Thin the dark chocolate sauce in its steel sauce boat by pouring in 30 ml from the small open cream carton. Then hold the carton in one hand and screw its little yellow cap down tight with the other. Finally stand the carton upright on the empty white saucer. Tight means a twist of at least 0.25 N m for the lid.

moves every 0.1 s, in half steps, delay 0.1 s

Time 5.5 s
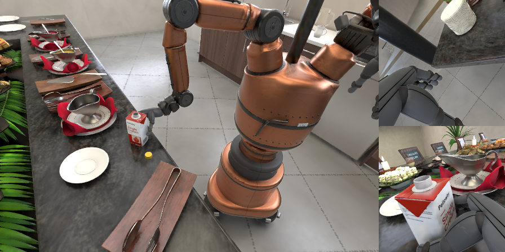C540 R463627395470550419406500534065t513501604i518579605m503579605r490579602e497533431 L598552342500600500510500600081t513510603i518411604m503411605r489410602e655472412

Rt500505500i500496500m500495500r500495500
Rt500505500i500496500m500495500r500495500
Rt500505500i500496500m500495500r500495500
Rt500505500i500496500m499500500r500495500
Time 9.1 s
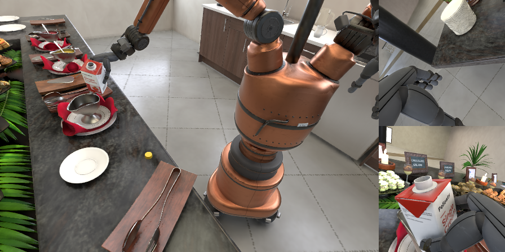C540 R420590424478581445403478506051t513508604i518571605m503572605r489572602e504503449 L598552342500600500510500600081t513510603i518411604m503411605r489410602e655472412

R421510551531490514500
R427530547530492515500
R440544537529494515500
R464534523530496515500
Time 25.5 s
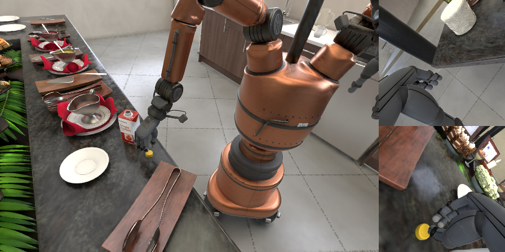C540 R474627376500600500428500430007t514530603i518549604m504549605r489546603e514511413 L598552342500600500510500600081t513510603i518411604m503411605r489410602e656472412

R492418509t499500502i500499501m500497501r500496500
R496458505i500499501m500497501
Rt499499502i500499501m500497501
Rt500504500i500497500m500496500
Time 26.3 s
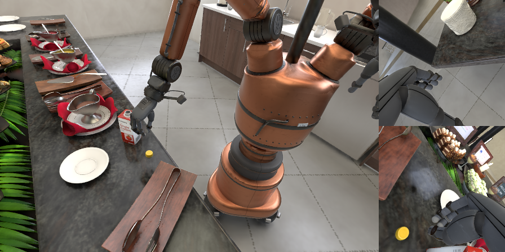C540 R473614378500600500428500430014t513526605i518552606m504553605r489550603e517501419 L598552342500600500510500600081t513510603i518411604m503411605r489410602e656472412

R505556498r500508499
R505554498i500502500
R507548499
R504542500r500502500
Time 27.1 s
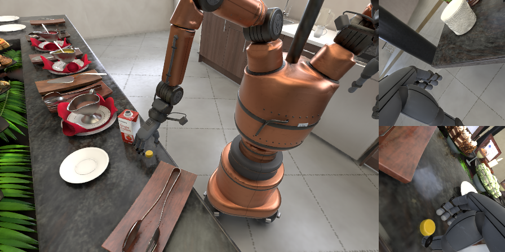C540 R475634377500600500428500430040t513513605i518566605m504566605r489566602e512516411 L598552342500600500510500600081t513510603i518411604m503411605r489410602e656472412

R500512500
R500506500
hold
hold
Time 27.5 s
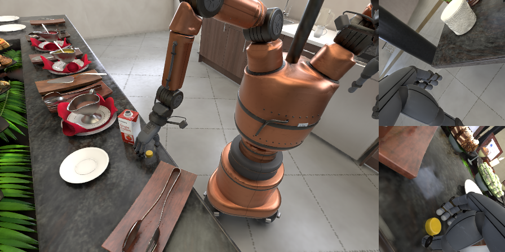C540 R475637377500600500428500430040t513513605i518566605m504566605r489566602e512519410 L598552342500600500510500600081t513510603i518411604m503411605r489410602e656472412

R500502500t500503500i500498500m500498500r500498500
R500504500t500506500i500495500m500495500r500495500
hold
Rt500505500i500495500m500495500r500495500
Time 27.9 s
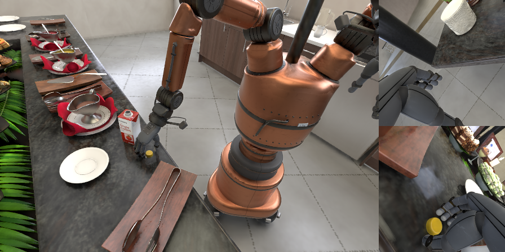C540 R475638377500600500428500430037t513515605i518564605m504564605r489564602e512520410 L598552342500600500510500600081t513510603i518411604m503411605r489410602e656472412

Rt500505500i500495500m500495500r500495500
Rt500505500m500495500r500495500
Rt500505500i500495500m500495500r500495500
Rt500503500i500495500m500495500r500495500
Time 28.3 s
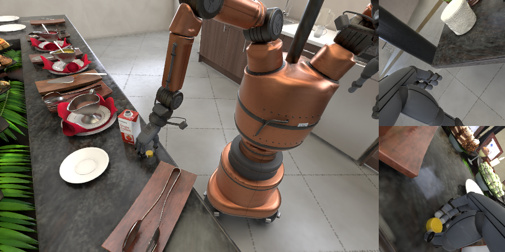C540 R475638377500600500428500430025t513521605i518558605m504558605r489558602e511520410 L598552342500600500510500600081t513510603i518411604m503411605r489410602e656472412

Rt500503499i500499500m500499500r500495500
Rt500509498i500497499m500499499
Rt501515495i500495498m500498498
Rt501515496i500493498m500496498
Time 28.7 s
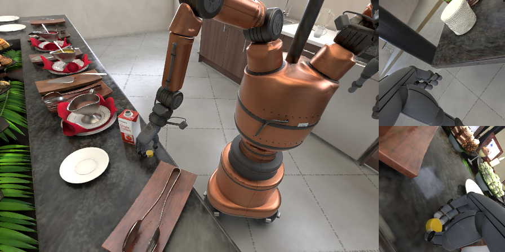C540 R475638377500600500428500430022t513522605i518557605m504557606r489552602e511520410 L598552342500600500510500600081t513510603i518411604m503411605r489410602e656472412

R499496502t501514496i499492498m500494498r500499500
R497478503i499491498m500493498
R493454506
R490432509
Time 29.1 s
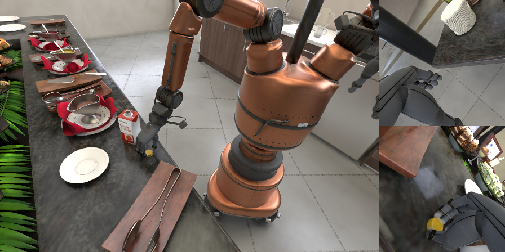C540 R474636377500600500428500430020t513524604i518557605m503557605r489551602e512518411 L598552342500600500510500600081t513510603i518411604m503411605r489410602e656472412

R488416512
R487408514
R487406516
R484406517
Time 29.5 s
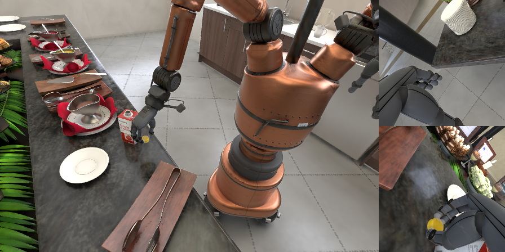C540 R472619380500600500428500430020t513524604i518556605m503557605r489551602e514505418 L598552342500600500510500600081t513510603i518411604m503411605r489410602e656472412

R478410521
R463424534
R451446548
R441470555
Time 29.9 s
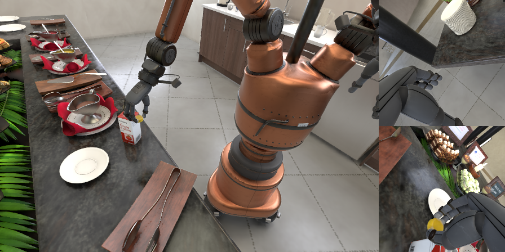C540 R467601385500600500428500430020t513524604i518556605m503557605r489551602e517492431 L598552342500600500510500600081t513510603i518411604m503411605r489410602e656472412

R441492555
R458510541
R480522522
R495518507
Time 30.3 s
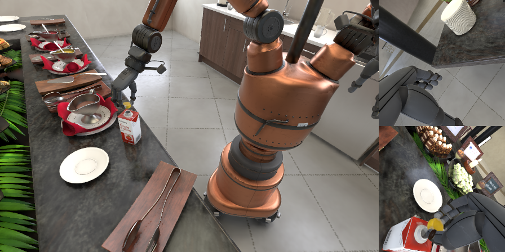C540 R456598395500600500428500430020t513524604i518556605m503557605r489551602e511495446 L598552342500600500510500600081t513510603i518411604m503411605r489410602e656472412

hold
hold
hold
R504506502
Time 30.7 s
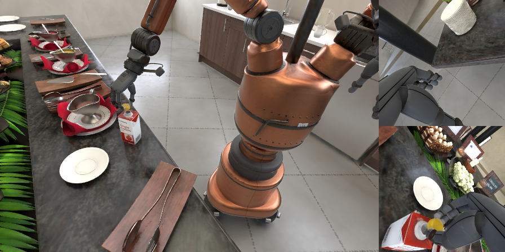C540 R455600396500600500428500430020t513524604i518556605m503557605r489551602e509496447 L598552342500600500510500600081t513510603i518411604m503411605r489410602e656472412

R506512501
R506514501
R504512500
R502508501
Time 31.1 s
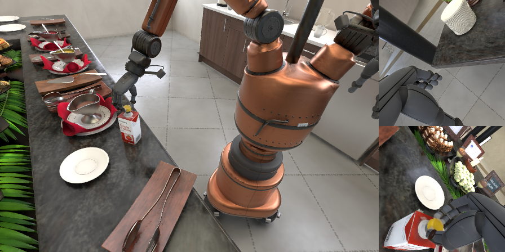C540 R456602396500600500428500430020t513524604i518556605m503557605r489551602e509497445 L598552342500600500510500600081t513510603i518411604m503411605r489410602e656472412

hold
hold
hold
R500500500
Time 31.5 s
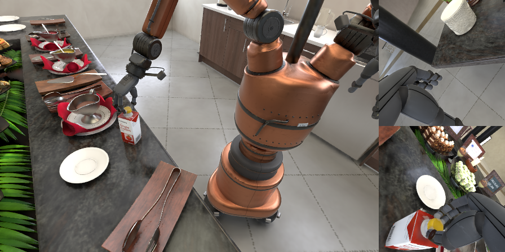C540 R456603396500600500428500430020t513524604i518556605m503557605r489551602e509497444 L598552342500600500510500600081t513510603i518411604m503411605r489410602e656472412

R500504500
R500506500
R502506501
R502506501t500512497m501493498
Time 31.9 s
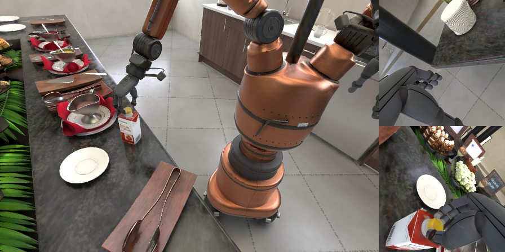C540 R456604396500600500428500430020t513524604i518556605m503557605r489551602e509498444 L598552342500600500510500600081t513510603i518411604m503411605r489410602e656472412

R502508501
R500506500
hold
R500500500
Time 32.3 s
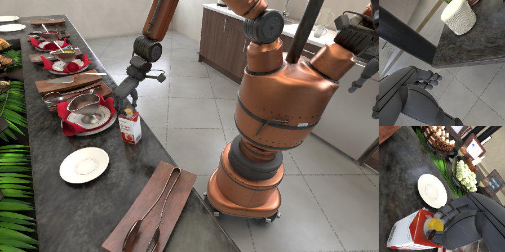C540 R456606396500600500428500430020t513523604i518555605m503557605r489551602e508499443 L598552342500600500510500600081t513510603i518411604m503411605r489410602e656472412

hold
hold
R500502500500522500500
R500502500501544498500
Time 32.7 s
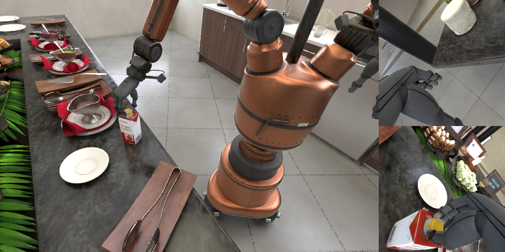C540 R456606396500600500428500430020t513523604i518555605m503557605r489551602e508499443 L598552342500600500510500600081t513510603i518411604m503411605r489410602e656472412

R502500496500554500500
R498502499502562501500
R497502501502566501500
R497502501502574501500
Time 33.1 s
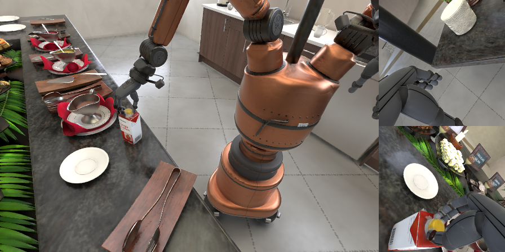C540 R456606396501600500408501462019t512523604i518554605m503557605r489551602e517497423 L598552342500600500510500600081t513510603i518411604m503411605r489410602e656472412

R497502501502584501500
R498498495502570501500
R499498493499534502500t502514496i499495498
Rt502512497i499496499
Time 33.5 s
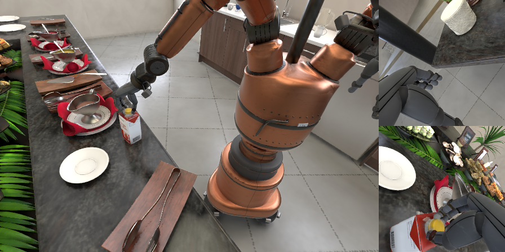C540 R455606396501600500401500514019t512523604i518554605m503557605r489551602e534506397 L598552342500600500510500600081t513510603i518411604m503411605r489410602e656472412

R500500504500502500500t502510498i500497499m500494498
Rt501509498i500497499
hold
Rm501495498
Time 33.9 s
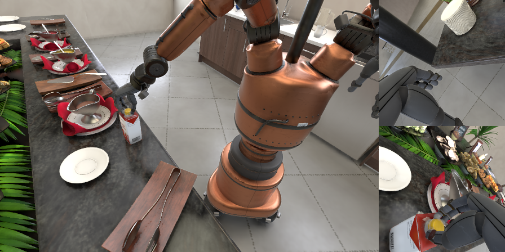C540 R455606396500600500402500519020t513523605i518555605m503557605r489551602e536508394 L598551342500600500510500600081t513510603i518411604m503411605r489410602e656472412

hold
Rt500507499i500498500m501496499
R500500500t500502500i500499500m500499500
Rt500499500i500501500m499501500r500501500
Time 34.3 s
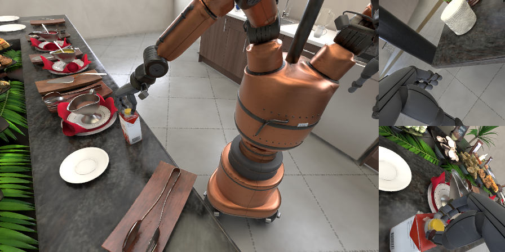C540 R455606396500600500402500519020t513523605i518555605m504557605r489551602e536508394 L598552342500600500510500600081t513510603i518411604m503411605r489410602e656472412

Rt500497500i500503500m499503500r500504500
Rt500494500i500506500m500505500r500507500
Rt500482499i500519500m500515500r500518501
Rt500473499i500528500m500527499r500527501
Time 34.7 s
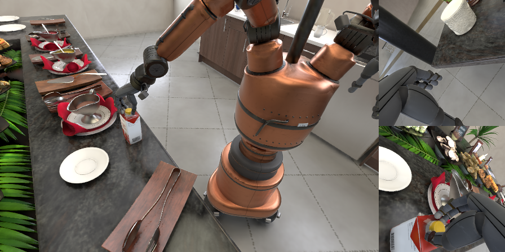C540 R455606396500600500402500519026t512520605i518558605m503560606r489554602e536508394 L598552342500600500510500600081t513510603i518411604m503411605r489410602e656472412

Ri500523500m500521499
Rm500513499r500517499
Rt500496500r500509499
Rt500499500
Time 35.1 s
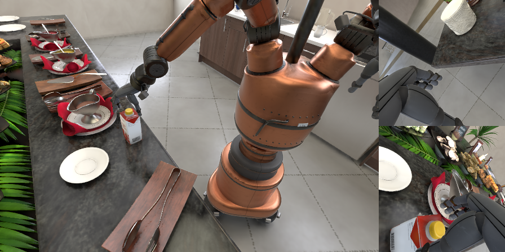C540 R455606396500600500402500519077t512494604i518585605m503584605r489581603e536508394 L598552342500600500510500600081t513510603i518411604m503411605r489410602e656472412

hold
R502496501
R503486503497502503500
R506478507491506507500
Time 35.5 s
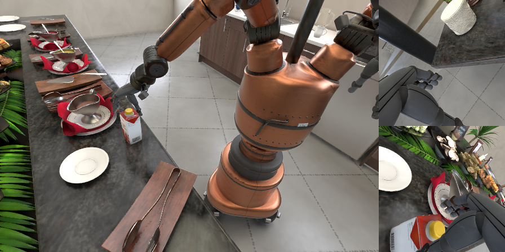C540 R455606396500600500402500519079t512493604i518585605m503585605r489586603e536508394 L598552342500600500510500600081t513510603i518411604m503411605r489410602e656472412

R512478512483512508500
R519484517480514511500
R521490518477516514500
R523496518476518516500
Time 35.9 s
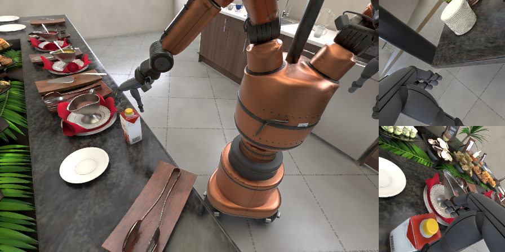C540 R457602398493599490404496526079t512493604i518585605m503585605r489586603e537501398 L598552342500600500510500600081t513510603i518411604m503411605r489410602e656472412

R524500521474520515500
R525502522474518515500
R524502521474518515500
R523506518476518516500
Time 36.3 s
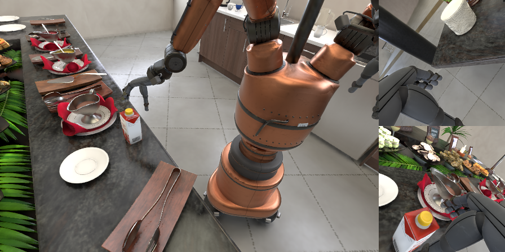C540 R462602401480594473409492540079t512493604i518585605m503585605r489586603e533495406 L598552342500600500510500600081t513510603i518411604m503411605r489410602e656472412

R521510516473518517500
R520512515473518517500
R518516514474518515500
R514522513474518515500
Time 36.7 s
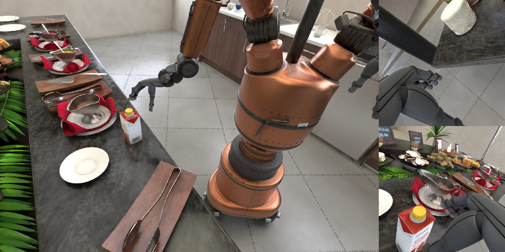C540 R466603404464584460416490554079t512493604i518585605m503585605r489586603e529497408 L598552342500600500510500600081t513510603i518411604m503411605r489410602e656472412

R509528510474518515500
R508532508476518516500
R505536504476518516500
R501540503474518515500
